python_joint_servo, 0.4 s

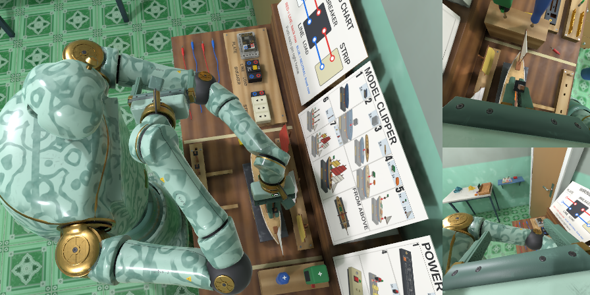R joints 104 20 -52 130 -116 71 11, 288 96 492, 11 91 -40, 99 -7 12, 110. L joints 81 -8 -74 61 -128 85 -49, 519 -169 141, 2 -45 -89, -100 -5 0, 7. Torso joints 310. Base. Camera 372 -375 1225, 2 37 -93, 99 -14 -3
right.servo_j([1.813, 0.342, -0.904, 2.268, -2.026, 1.243, 0.192])
right.gripper.move(0.110)
left.servo_j([1.411, -0.131, -1.296, 1.057, -2.232, 1.488, -0.853])
left.gripper.move(0.007)
torso.move(0.310)
base.move(0.000, 0.000, 0.000)

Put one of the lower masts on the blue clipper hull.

left.servo_j([1.401, -0.135, -1.299, 1.044, -2.232, 1.476, -0.860])
left.gripper.move(0.000)
